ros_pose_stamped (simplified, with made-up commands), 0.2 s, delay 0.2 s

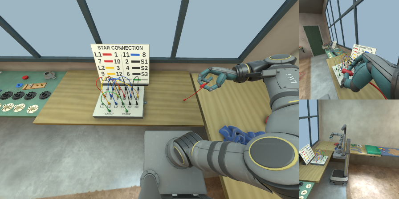R 257 -37 370, -43 69 -58, 79 60 12, 3, tips 15 26 90, 16 45 92, 6 38 53. Base. Head 0 57. Camera 9 158 664, 54 0 -84, 0 -100 0
pose: {position: {x: 0.2569, y: -0.0374, z: 0.3700}, orientation: {x: -0.369, y: -0.810, z: -0.251, w: 0.381}}
gripper: {position: 0.0027}
thumb: {thumb_x: 0.0154, thumb_y: 0.0260, thumb_z: 0.0902}
index: {index_x: 0.0157, index_y: 0.0446, index_z: 0.0917}
middle: {middle_x: 0.0057, middle_y: 0.0380, middle_z: 0.0526}
base: {forward: 0.0000, left: 0.0000, turn_left: 0.000}
head: {pan: -0.002, tilt: 0.999}

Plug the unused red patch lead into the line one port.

pose: {position: {x: 0.2401, y: -0.0451, z: 0.4541}, orientation: {x: -0.469, y: -0.752, z: -0.255, w: 0.387}}
gripper: {position: 0.0000}
thumb: {thumb_x: 0.0164, thumb_y: 0.0369, thumb_z: 0.0843}
index: {index_x: 0.0191, index_y: 0.0308, index_z: 0.0819}
base: {forward: 0.0000, left: -0.0001, turn_left: 0.000}
head: {pan: -0.003, tilt: 0.999}
